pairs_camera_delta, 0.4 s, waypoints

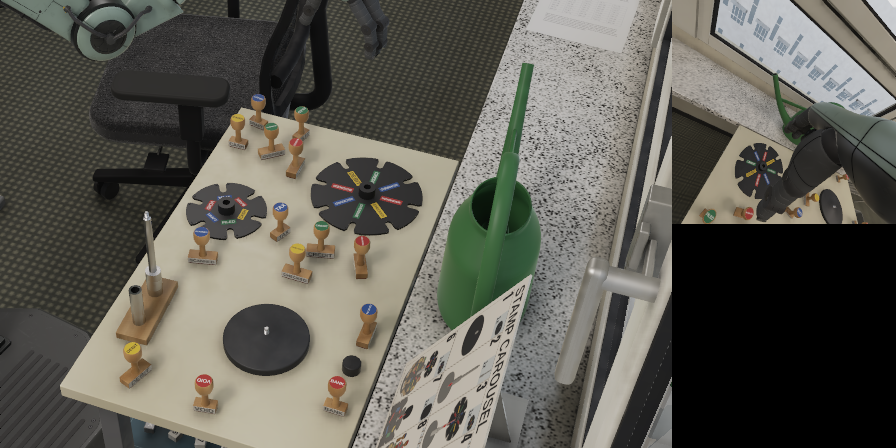R 10 -326 1773, -4 71 70, 88 36 -31, 115, tips 19 -13 148, 27 125 149, 5 126 150, -16 126 145. Camera 2032, 4 -71 -70

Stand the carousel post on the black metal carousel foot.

grip=-11 index index_x=-4 index_y=+0 index_z=+0 middle middle_x=+0 middle_y=-38 middle_z=-10 ring ring_x=+0 ring_y=-30 ring_z=-4
